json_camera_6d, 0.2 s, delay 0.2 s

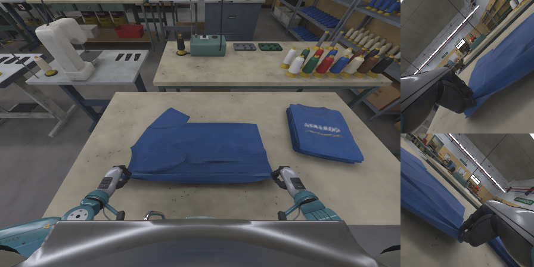R 315 176 564, 0 19 98, 0 -98 19, 0, tips 16 34 125, 22 49 125, 2 47 124. L -308 175 566, 0 19 98, -1 98 -19, 1, tips 15 -33 125, 22 -49 125, 5 -50 125. Base. Head 0 54. Camera 613, 0 -58 -81
{"right": {"position": [0.315, 0.176, 0.564], "rotation": [-1.000, -0.005, -0.002, 0.005, -0.983, 0.185], "gripper": 0.000, "thumb": [0.016, 0.034, 0.125], "index": [0.022, 0.049, 0.125], "middle": [0.002, 0.047, 0.124]}, "left": {"position": [-0.308, 0.175, 0.566], "rotation": [1.000, 0.006, -0.003, -0.006, 0.982, -0.191], "gripper": 0.001, "thumb": [0.015, -0.033, 0.125], "index": [0.022, -0.049, 0.125], "middle": [0.005, -0.050, 0.125]}, "base": [0.000, 0.000, 0.000], "head": [0.000, 0.948]}

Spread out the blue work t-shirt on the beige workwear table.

{"right": {"position": [0.316, 0.192, 0.566], "rotation": [-1.000, -0.005, -0.002, 0.005, -0.982, 0.186], "gripper": 0.000, "thumb": [0.019, 0.065, 0.112], "index": [0.018, 0.028, 0.115], "middle": [0.005, 0.039, 0.121]}, "left": {"position": [-0.309, 0.190, 0.566], "rotation": [1.000, 0.006, -0.003, -0.006, 0.982, -0.191], "gripper": 0.000, "thumb": [0.019, -0.065, 0.111], "index": [0.018, -0.029, 0.115], "middle": [0.005, -0.040, 0.120]}, "base": [0.000, 0.000, 0.000], "head": [-0.002, 0.948]}
